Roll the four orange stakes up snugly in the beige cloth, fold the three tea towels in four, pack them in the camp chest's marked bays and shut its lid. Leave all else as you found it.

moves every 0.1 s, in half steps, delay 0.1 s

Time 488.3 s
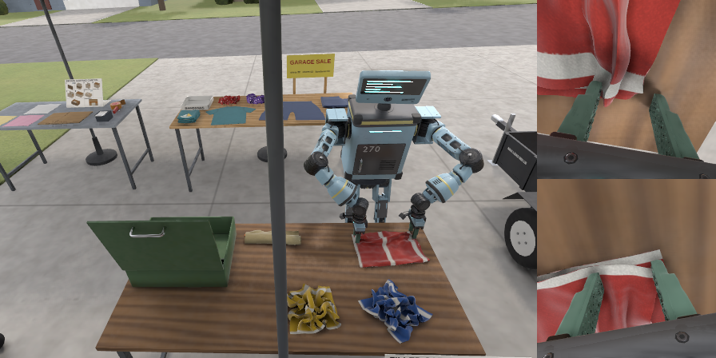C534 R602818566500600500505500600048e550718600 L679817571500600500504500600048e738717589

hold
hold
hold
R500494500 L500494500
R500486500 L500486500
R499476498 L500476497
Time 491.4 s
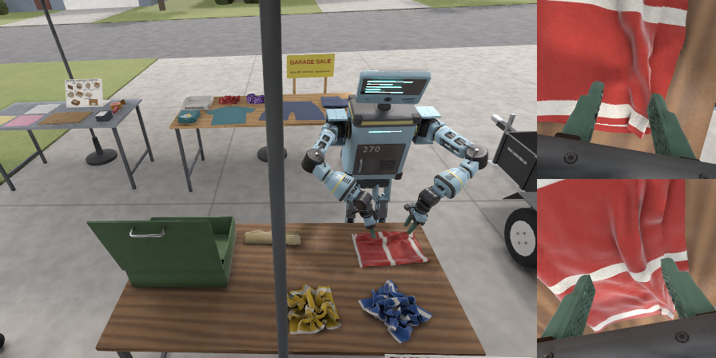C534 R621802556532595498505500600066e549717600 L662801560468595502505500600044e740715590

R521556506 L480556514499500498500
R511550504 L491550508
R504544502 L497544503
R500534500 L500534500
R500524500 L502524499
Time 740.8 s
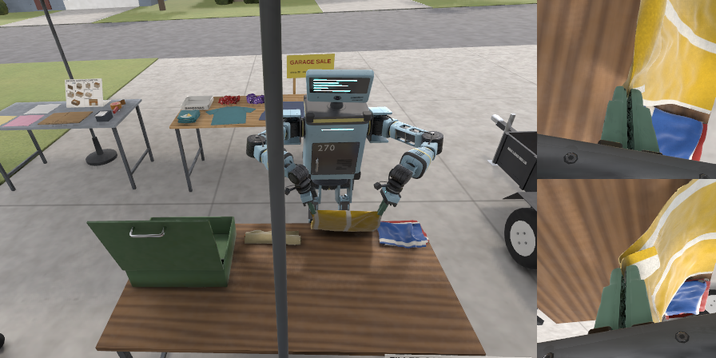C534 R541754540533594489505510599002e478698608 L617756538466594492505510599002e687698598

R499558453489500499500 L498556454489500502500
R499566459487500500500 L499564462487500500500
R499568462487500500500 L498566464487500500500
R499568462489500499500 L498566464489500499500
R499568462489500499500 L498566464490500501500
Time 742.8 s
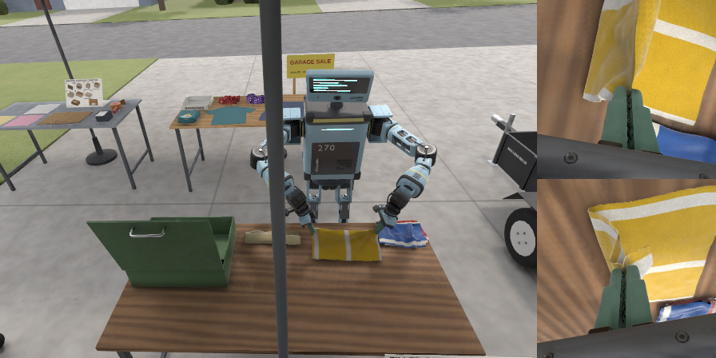C534 R541781544537593498505500600002e480711607 L617782540462593501504500600002e684712597

hold
hold
hold
hold
hold
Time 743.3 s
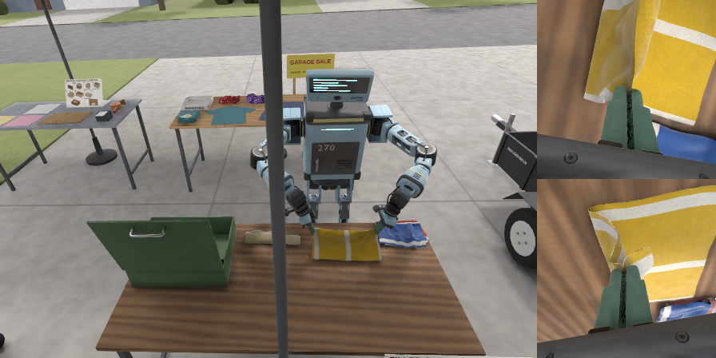C534 R541781544537593498505500600002e480711607 L617783540462593501504500600002e684712597

hold
hold
hold
hold
hold
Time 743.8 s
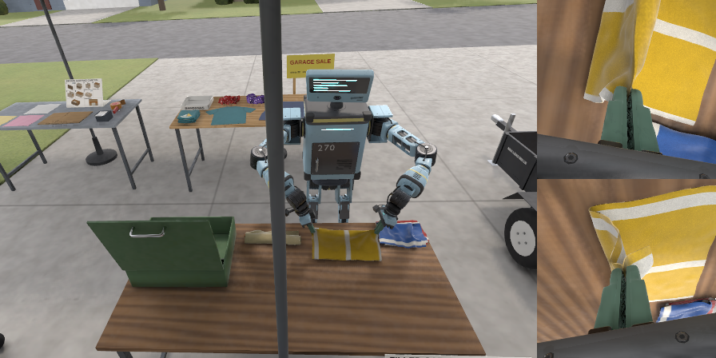C534 R541781544537593498505500600002e480711607 L617782540462593501504500600002e684712597

hold
R502508506501502504500 L500510497502502496500
R505518512501502507500 L502524496501504492500
R508526519502504511500 L503538495500504487500
R508532522502504514500 L506544492500504484500
R511536528502504517500 L504544499500504484500
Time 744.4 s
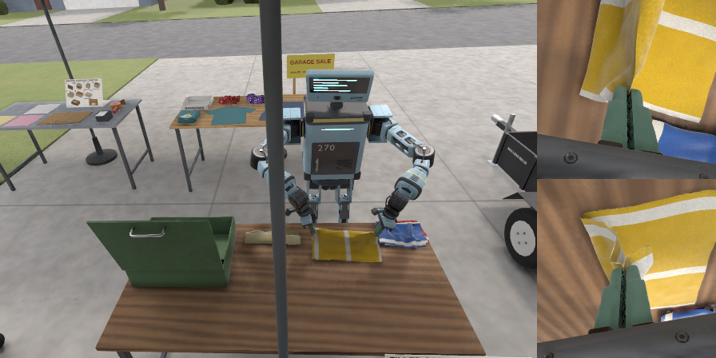C534 R542784546533595498507500600002e480711607 L618787539468595502507500600002e681713596

R509536532502504514500 L506540510498504486500
R507534533500504513500 L507532523497504487500
R507534536502502511500 L505528530498504489500
R507536539502502511500 L506526532500502487500
R507536536502504511500 L509526532500502487500
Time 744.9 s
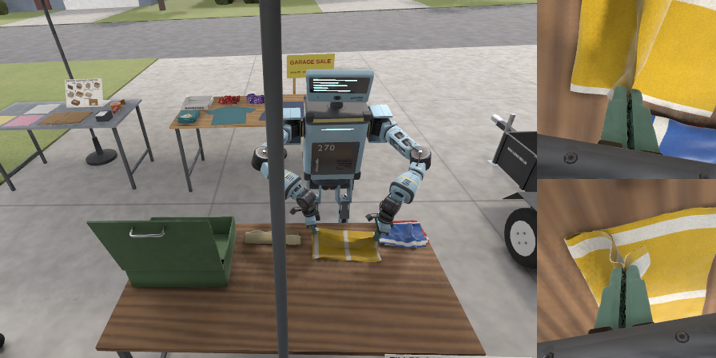C534 R544795555519598499510500600002e483712605 L619798544481598502511500599002e678715595

R506534534502502511500 L508526530499504490500
R506532532502502511500 L506526529499502490500
R505532530502502511500 L505524525500502487500e493496495
R505532527502502511500 L504522523500502487500e490494495
R505532527501502510500 L504524523499502490500e492498497
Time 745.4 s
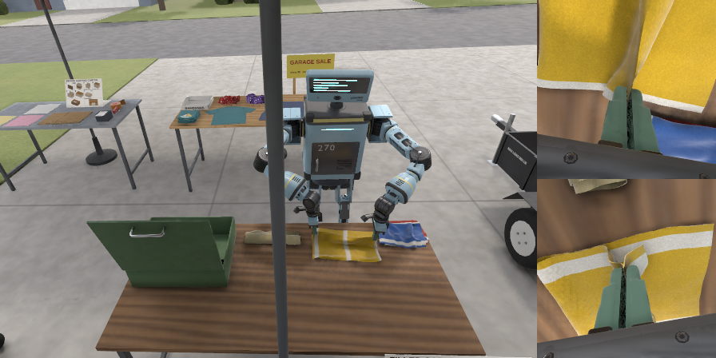C534 R546804564508600500513499599002e487715603 L621805552493600501513500599002e677715594

R505526525501502510500 L504520523499502490500e493500498
R504524520502500509500 L504518520499502490500
R505518515501500507500 L503514513
R501508507 L501506504500500497500
hold
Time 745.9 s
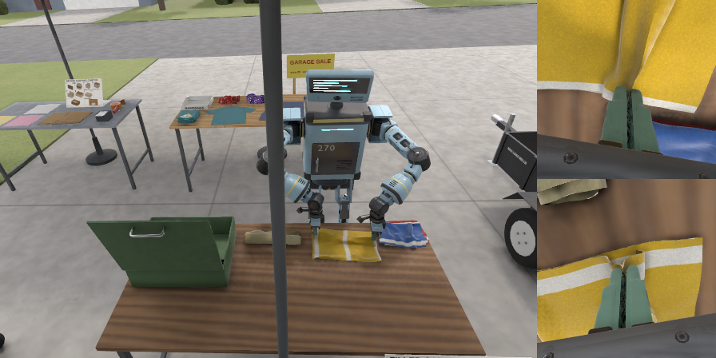C534 R547810569500600500513500599002e490716602 L622810556500600501514499599002e676716594

hold
hold
R499498498506500500500 L500496500504500499500
R500496497511500498500 L500492497511500498500
R499492496519500497500 L499486496517500498500
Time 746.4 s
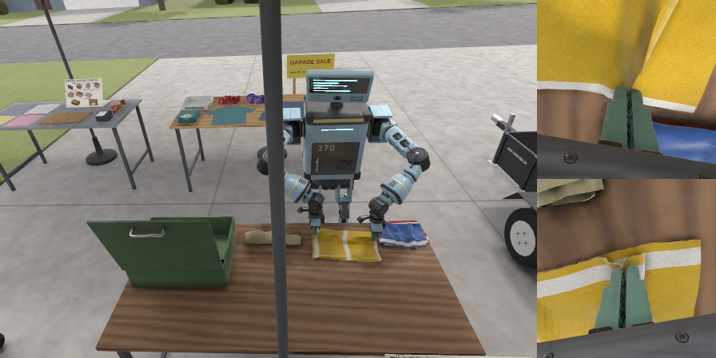C534 R547810569500600503513497599002e491717602 L622809557501600503514497599002e674716594

R498488494524500498500 L499482496523500499500
R499484493526500496500 L502480496526498496500
R499486496526500496500 L500480497526498496500
R500492500526500496500 L500486500526500496500
R501498504526500496500 L500492506526500496500
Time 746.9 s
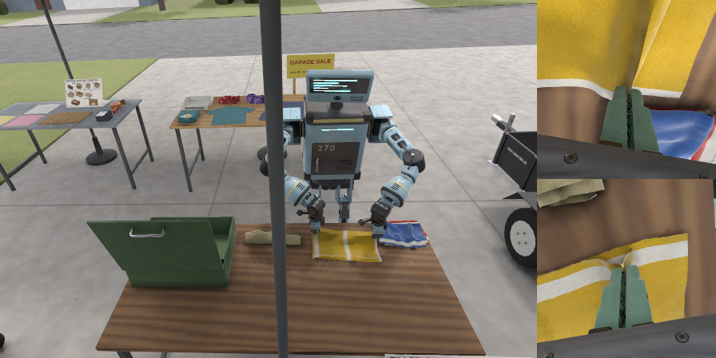C534 R547807568504597525513475596002e495720601 L622805555503597525513475596002e667718592

R501502510526500496500 L499500511526500496500
R502504514526500496500 L500504513526500496500
R500506513526500499500 L500504513526500496500
R500508513524500498500 L500506513525500495500
R499514508517500498500 L501512510516500497500
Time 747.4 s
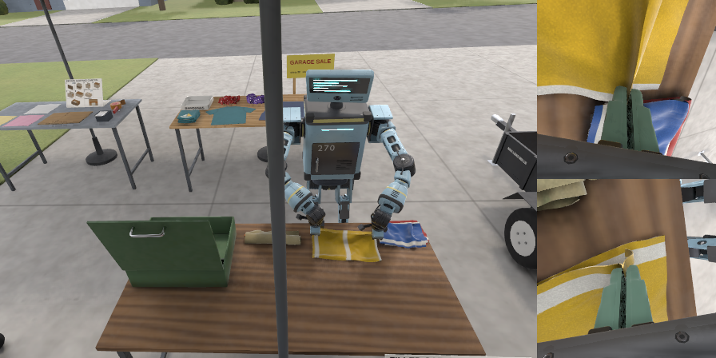C534 R547808571507588548512452587003e503726600 L622805558506588547512452587002e654725591

R498518504 L500518506507500499500
R501516502 L501518502
R500514500500500500500 L500514500
L500508500
L500504500
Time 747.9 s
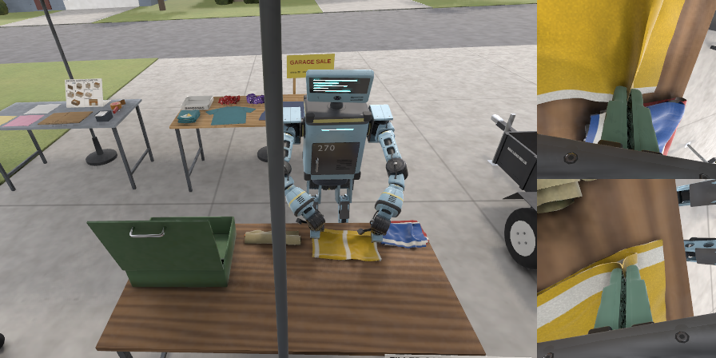C534 R547811572507585552512447584003e505729600 L622809559507585552512448584002e650729592

hold
hold
R500504497 L500506497
R500510497498500501500 L499512496
R500516494496500501500 L500518494497500500500
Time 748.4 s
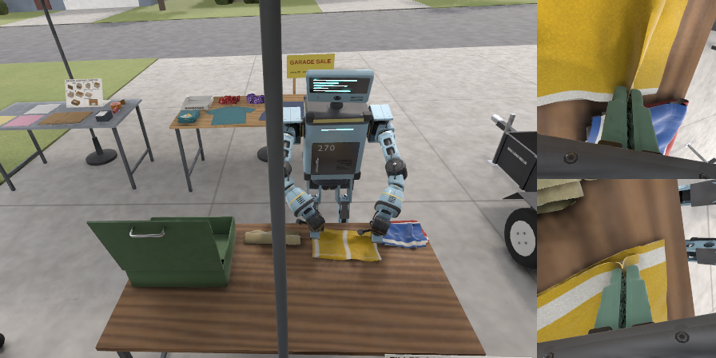C534 R547812572507585552512447584003e506730600 L622810559507585552511448584002e648730593

R501516492494500500500 L501520492494500500500
R500512494487500500500 L501520492489500502500
R499510496481500503500 L499516493481502503500
R499506496477500504500e472474501 L502508493476500502500
R500506497476500502500 L500506497476500502500
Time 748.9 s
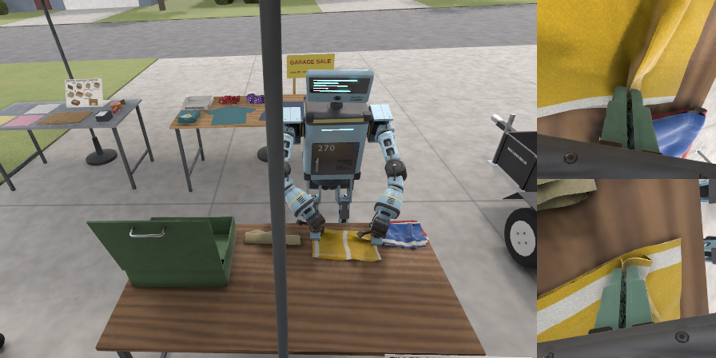C534 R547816570506591542513457590003e503728600 L622815557506591542512458590002e655729593

R500502497474500504500 L500504497474500504500
R499502498474500504500 L500506497474500504500
R499500498473500502500 L500502497475500505500
R499500498473500502500 L500502500474500504500
R500502500476500502500 L500502500474500504500e537472503
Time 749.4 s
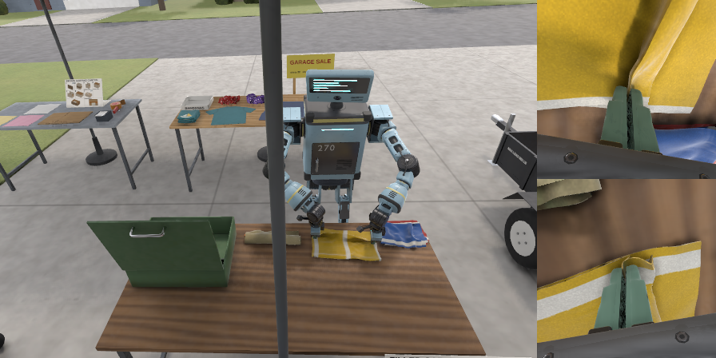C534 R547816569503598519513481597002e495722601 L622816556503598519513480597002e668722593

R501500502476500502500 L500500500474500504500
R498500501480500504500 L502500499480500504500
R499498498486500502500 L499500498484500503500
R500502500493500501500
L500500500
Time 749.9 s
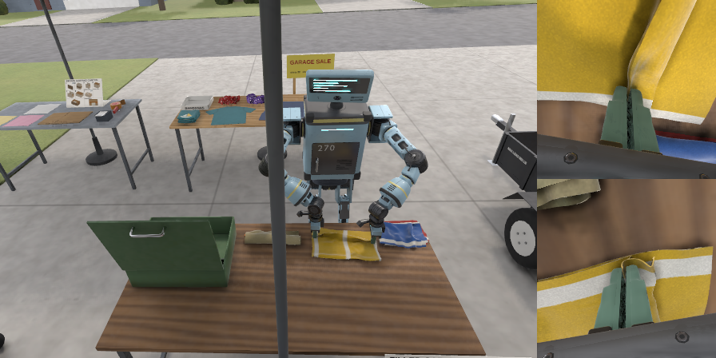C534 R547816570500600501514499599002e492719601 L622816557500600501513499599002e673718594

hold
hold
L500502500
R500506500 L500506500
R500510500 L500508500
R500510500 L500510500
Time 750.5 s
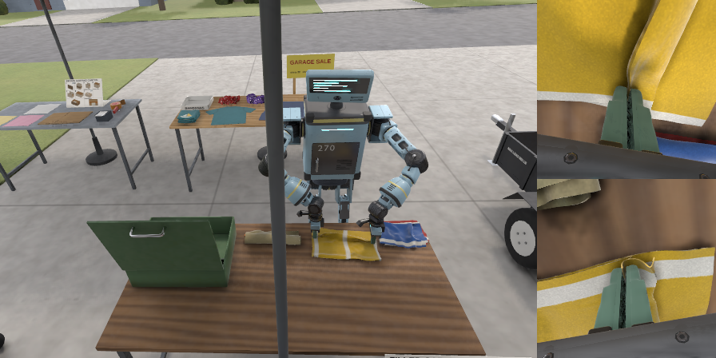C534 R547817569500600500514500599002e493719601 L622817556500600500513499599002e673719594

R501510502 L500510500
R501512502 L500512500
R500500500 L500500500
hold
hold
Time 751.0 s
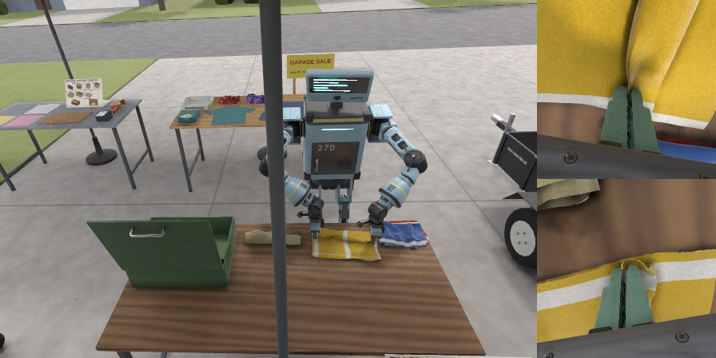C534 R547818570500600500513500599002e493720602 L622817557500600500513500599002e673719594

L500500500
R500500500
hold
R500502500 L500502500
R500504500 L500504500
R500506500 L500506500
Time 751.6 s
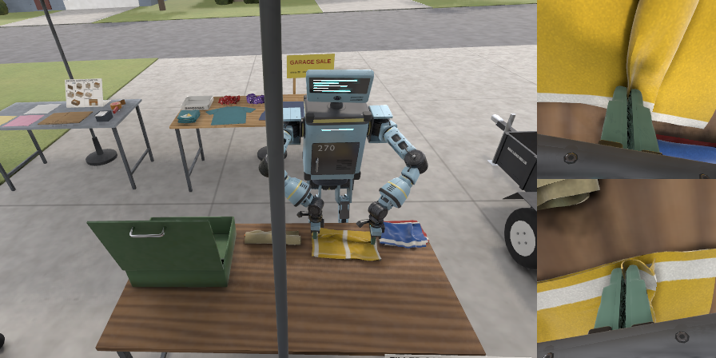C534 R547818569500600500514500599002e493720601 L622817556500600501513499599002e673719594

L500506500
R500506500 L500508500
hold
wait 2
R500506503500500500526 L501508504500502500526
R502506509 L502506509
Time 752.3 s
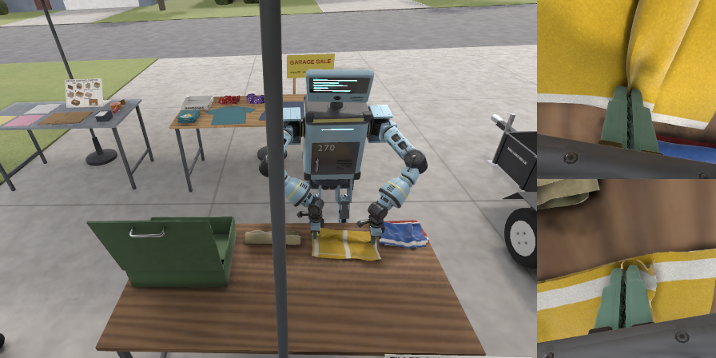C534 R547818570500600500514500599002e493720601 L622817557500600500513500599010e673719594

R502506514 L502506514500500500500
R502506517 L504506517
R499506514 L505506515
R499506508
hold
